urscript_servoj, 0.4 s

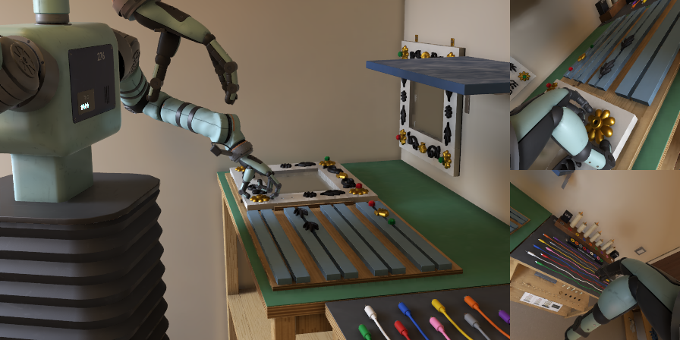R joints 30 122 -16 117 124 -64 46, 397 -394 394, 0 0 -100, 100 0 0, 81, tips 13 -10 103, 18 89 104, 3 90 105. L joints -22 63 -5 121 58 -48 42, 317 368 28, 0 -18 -98, -100 3 -1, 33, tips 12 -8 92, 13 -70 92, 5 -37 55. Torso joints 342. Base. Camera 638 -1148 495, -21 95 -24, 98 21 -3
servoj([0.5219, 2.1352, -0.2750, 2.0373, 2.1683, -1.1186, 0.8049]) # right
rq_move(0) # right
set_thumb([0.013, -0.010, 0.103]) # right
set_index([0.018, 0.089, 0.104]) # right
set_middle([0.003, 0.090, 0.105]) # right
servoj([-0.3806, 1.0943, -0.0876, 2.1155, 1.0148, -0.8391, 0.7354]) # left
rq_move(151) # left
set_thumb([0.012, -0.008, 0.092]) # left
set_index([0.013, -0.070, 0.092]) # left
set_middle([0.005, -0.037, 0.055]) # left
set_torso([0.342])
set_base([0.000, 0.000, 0.0000])

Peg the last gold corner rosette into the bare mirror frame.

servoj([-0.3808, 1.1143, -0.0713, 2.1361, 1.0325, -0.8571, 0.7575]) # left
rq_move(148) # left
set_thumb([0.013, -0.008, 0.092]) # left
set_index([0.013, -0.070, 0.093]) # left
set_middle([0.005, -0.037, 0.059]) # left
set_base([0.000, 0.000, -0.0003])
